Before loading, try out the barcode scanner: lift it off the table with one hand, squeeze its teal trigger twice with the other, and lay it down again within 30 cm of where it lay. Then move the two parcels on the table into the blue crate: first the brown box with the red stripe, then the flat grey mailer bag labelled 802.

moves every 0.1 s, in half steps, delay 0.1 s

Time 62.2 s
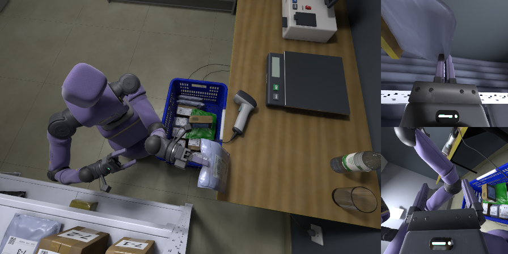C570 R436677283592489537527587459068e342707270 L511644271594497466498400501002e456692316

hold
hold
hold
hold
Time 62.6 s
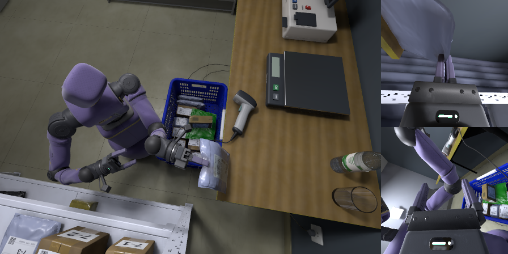C570 R436677283592489537527587459068e342707270 L511644271594497466498400501002e456692316

hold
hold
hold
hold
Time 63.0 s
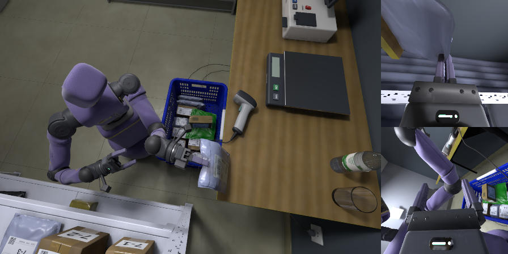C570 R436677283592489537527587459068e342707270 L511644271594497466498400501002e456692316

hold
hold
hold
hold
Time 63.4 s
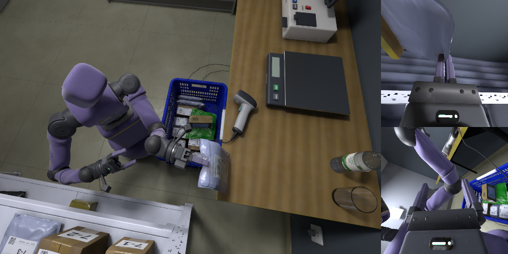C570 R436677283592489537527587459068e342707270 L511644271594497466498400501002e456692316

hold
hold
hold
hold
hold
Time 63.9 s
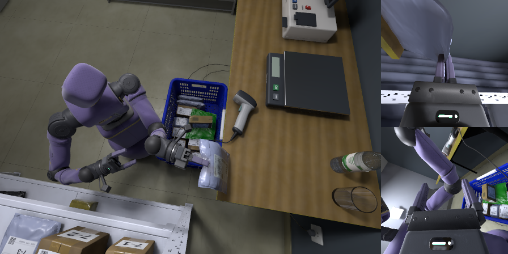C570 R436677283592489537527587459068e342707270 L511644271594497466498400501002e456692316

hold
hold
hold
hold
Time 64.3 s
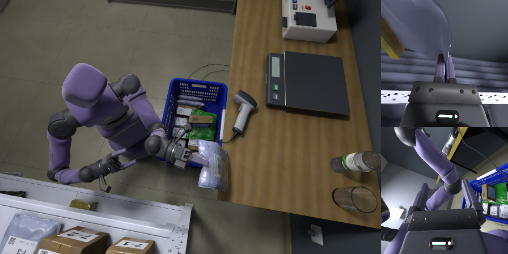C570 R436677283592489537527587459068e342707270 L511644271594497466498400501002e456692316

hold
hold
hold
hold
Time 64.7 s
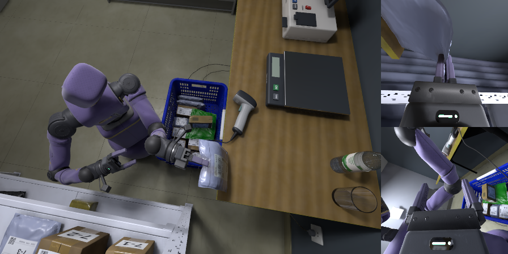C570 R436677283592489537527587459068e342707270 L511644271594497466498400501002e456692316

hold
hold
hold
hold
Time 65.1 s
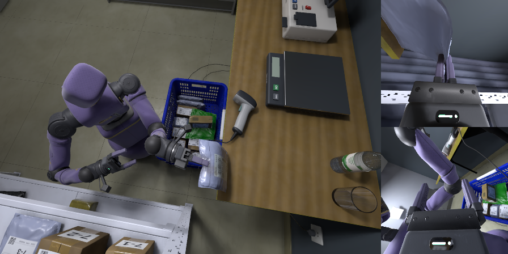C570 R436677283592489537527587459068e342707270 L511644271594497466498400501002e456692316

hold
hold
hold
hold
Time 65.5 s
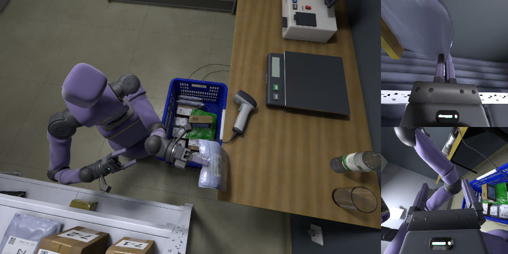C570 R436677283592489537527587459068e342707270 L511644271594497466498400501002e456692316

hold
hold
hold
hold
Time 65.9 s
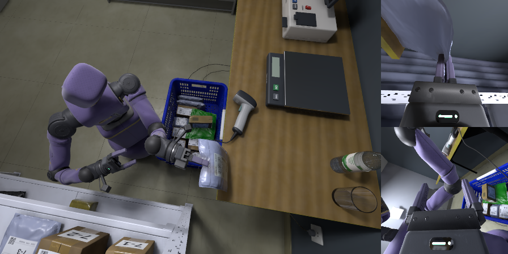C570 R436677283592489537527587459068e342707270 L511644271594497466498400501002e456692316

hold
hold
hold
hold
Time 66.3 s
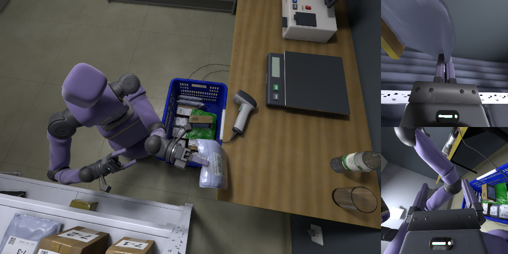C570 R436677283592489537527587459068e342707270 L511644271594497466498400501002e456692316

hold
hold
hold
hold
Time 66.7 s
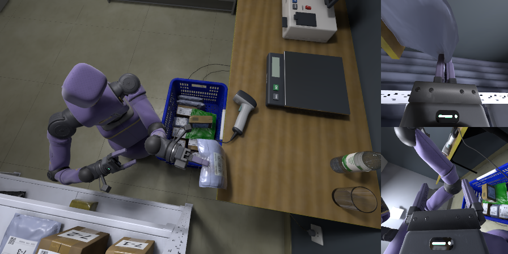C570 R436677283592489537527587459068e342707270 L511644271594497466498400501002e456692316

hold
hold
hold
hold
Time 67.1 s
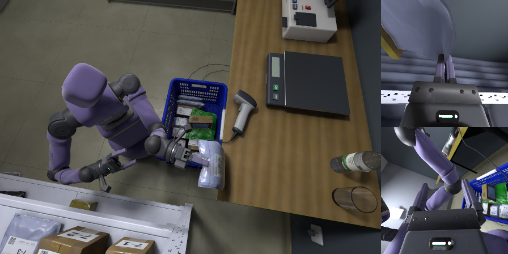C570 R436677283592489537527587459068e342707270 L511644271594497466498400501002e456692316

hold
hold
hold
hold
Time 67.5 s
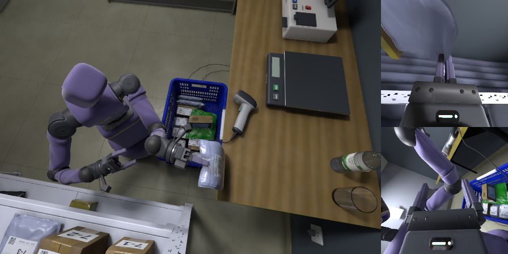C570 R436677283592489537527587459068e342707270 L511644271594497466498400501002e456692316

hold
hold
hold
hold
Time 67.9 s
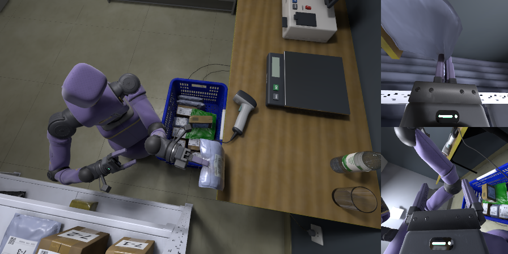C570 R436677283592489537527587459068e342707270 L511644271594497466498400501002e456692316

hold
hold
hold
hold
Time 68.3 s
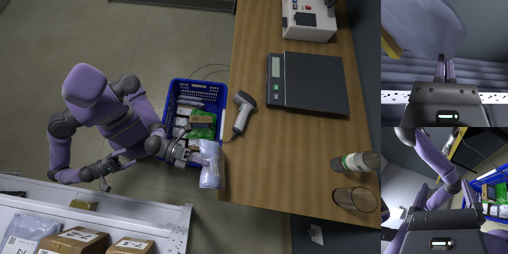C570 R436677283592489537527587459068e342707270 L511644271594497466498400501002e456692316

hold
hold
hold
hold
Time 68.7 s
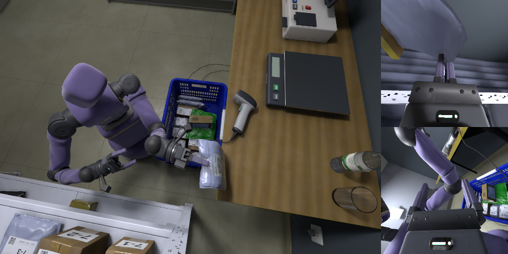C570 R436677283592489537527587459068e342707270 L511644271594497466498400501002e456692316

hold
hold
hold
hold
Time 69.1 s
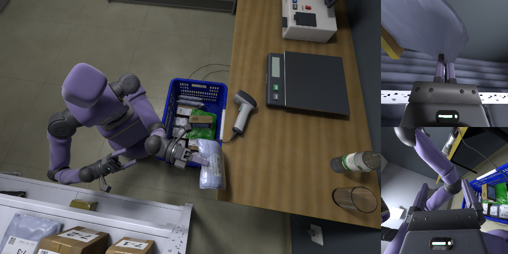C570 R436677283592489537527587459068e342707270 L511644271594497466498400501002e456692316

hold
hold
hold
hold
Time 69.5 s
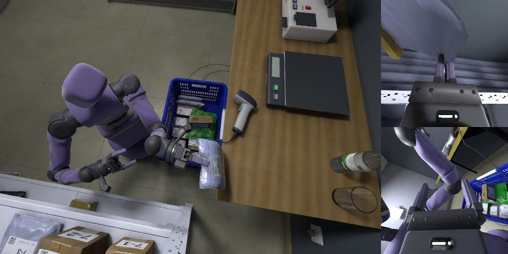C570 R436677283592489537527587459068e342707270 L511644271594497466497400501002e456692316

hold
hold
hold
hold
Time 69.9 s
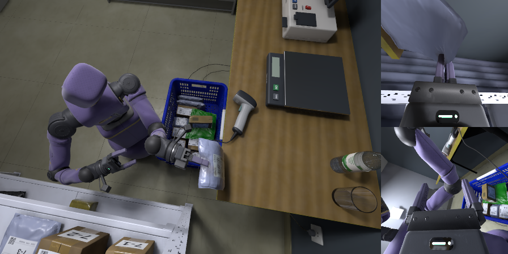C570 R436677283592489537527587459068e342707270 L511644271594497466498400501002e456692316

hold
hold
hold
hold
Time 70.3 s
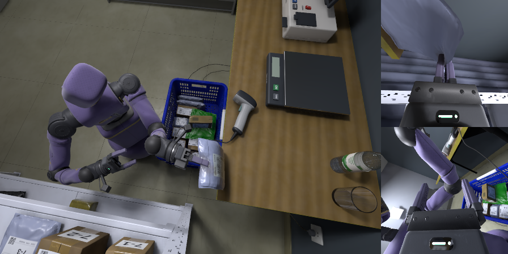C570 R436677283592489537527587459068e342707270 L511644271594497466497400501002e456692316

hold
hold
hold
hold
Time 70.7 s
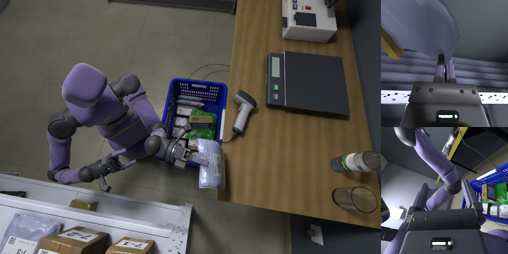C570 R436677283592489537527587459068e342707270 L511644271594497466497400501002e456692316

hold
hold
hold
hold
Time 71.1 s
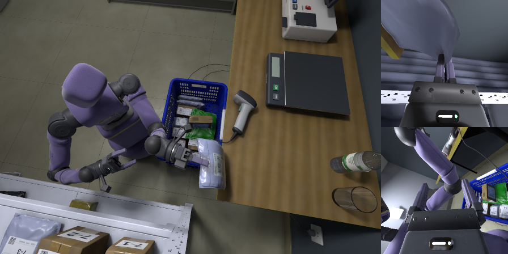C570 R436677283592489537527587459068e342707270 L511644271594497466498400501002e456692316

hold
hold
hold
hold
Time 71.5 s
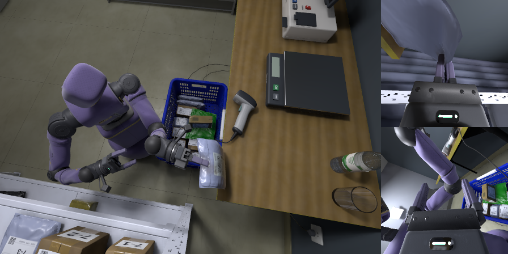C570 R436677283592489537527587459068e342707270 L511644271594497466498400501002e456692316

hold
hold
hold
hold
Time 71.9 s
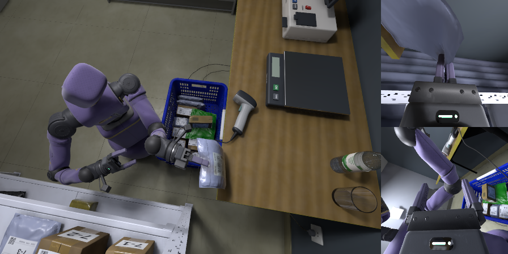C570 R436677283592489537527587459068e342707270 L511644271594497466497400501002e456692316

hold
hold
hold
hold
hold
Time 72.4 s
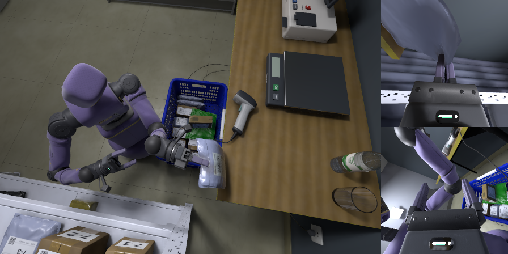C570 R436677283592489537527587459068e342707270 L511644271594497466497400501002e456692316

hold
hold
hold
hold
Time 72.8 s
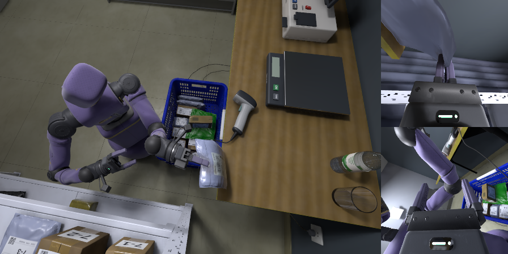C570 R436677283592489537527587459068e342707270 L511644271594497466497400501002e456692316

hold
hold
hold
hold
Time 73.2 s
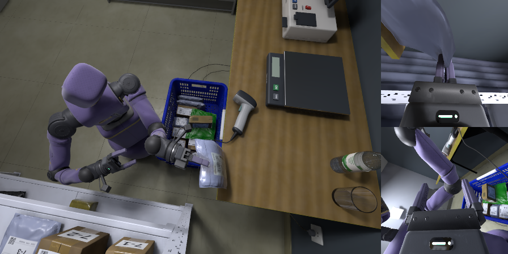C570 R436677283592489537527587459068e342707270 L511644271594497466497400501002e456692316

L499496504
L497486511499500503500
L493470519501498508500
L491448530502494514500
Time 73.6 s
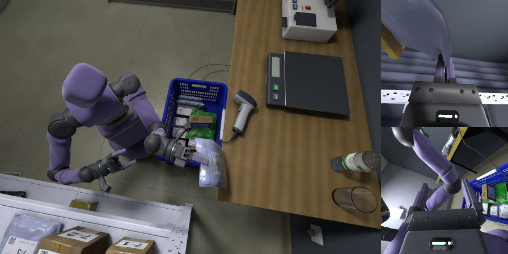C570 R436677283592489537527587459068e342707270 L510641273594500466501400501002e456689314

L488432542504492520500
L486426555505492523500
L485426564504492526500
L488434573505490528500
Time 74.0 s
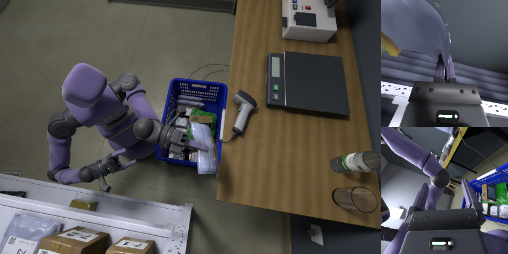C570 R436677283592489537527587459068e342707270 L508625284594518472518402498002e456669312

L491446583505490530500
L496466592505490530500
L499486597505490530500e494446514
L504508597505490528500e489472506
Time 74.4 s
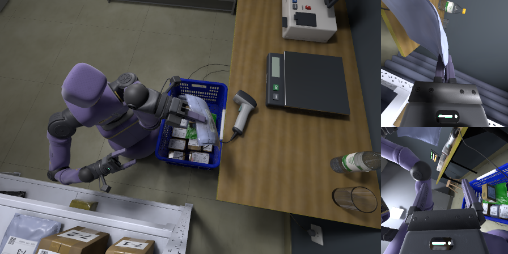C570 R436677283592489537527587459068e342707270 L507617303589540480541409496002e456653316

L505530595505490523500e496490501
L510548591506492519500e499506496
L513560586505492517500e497520490
L513568580504492513500e494520487
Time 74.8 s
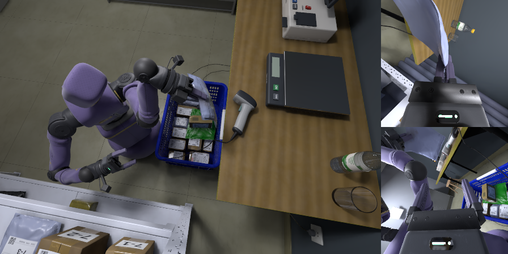C570 R436677283592489537527587459068e343707270 L508625321583553485553415495002e456651316

L513572574504494511500e489522485
L511580568505494509500e491526484
L512584563504494507500e501536489
L511586562504496505500
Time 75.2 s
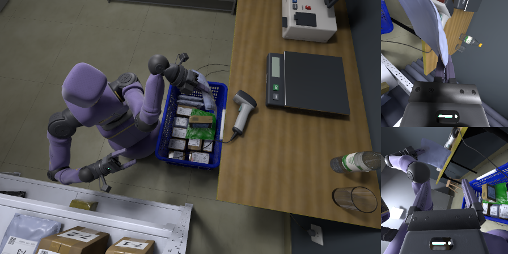C570 R436677283592489537527587459068e343707270 L512644337579560489560420495002e454657313

L512586559503496503500
L512586557e515546500
L510588551e506538498
L507588548e509542501
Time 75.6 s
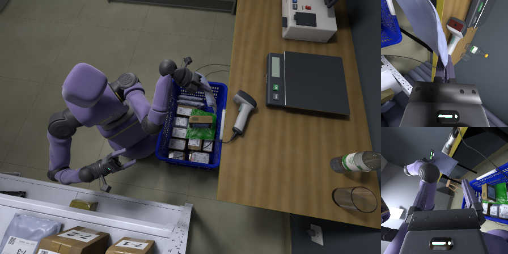C570 R436677283592489537527587458068e342707270 L515664349579561490561421495002e458666313

L506590546
L508590544502498499500
L507590542501500497500
L504592539501500496500
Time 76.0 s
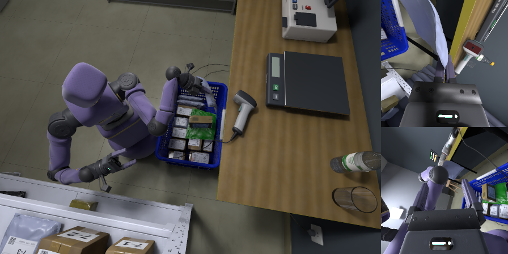C570 R436677283592489537527587459068e342707270 L517682357579561491561421495002e461674315

L503592537501500496500
L503592535500500494500
L501592531499502492500
L500592527499502492500
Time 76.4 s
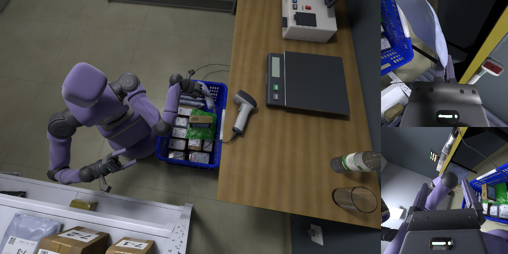C570 R436677283592490537527587458068e342707270 L518706366582556490556417494002e463691320

L498592526499502490500
L494594521498504488500
L493594517498504488500
L490592514497504484500
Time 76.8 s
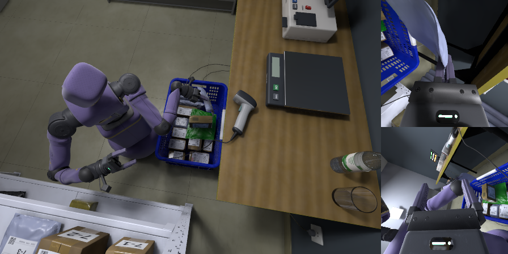C570 R436677283592490537527587458068e343707270 L518727371586549487548413494002e459705325

L487592511498504482500
L483588505498504482500
L482578502496504482500
L484558501497504484500
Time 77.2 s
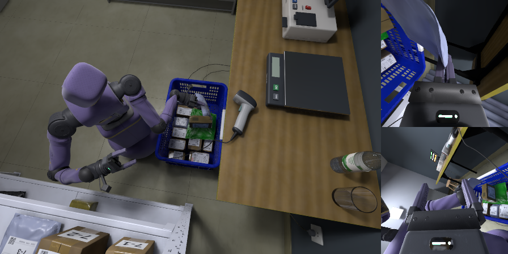C570 R436677283592489537527587458068e343707270 L515745372591538484537407494002e452714329

L487536500498502488500
L491516499
hold
hold
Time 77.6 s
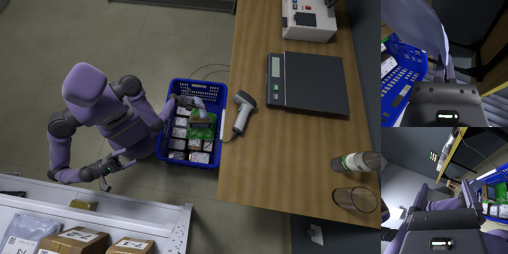C570 R436677283592489537527587458068e343707270 L512753372593531482530405495002e448719332

hold
hold
hold
L499496498
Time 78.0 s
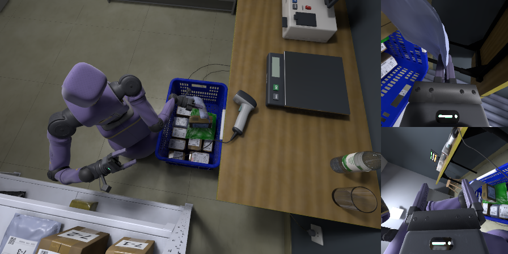C570 R436677283592489537527587459068e343707270 L512752372593531482531405495002e448719332

hold
L500498500
hold
hold
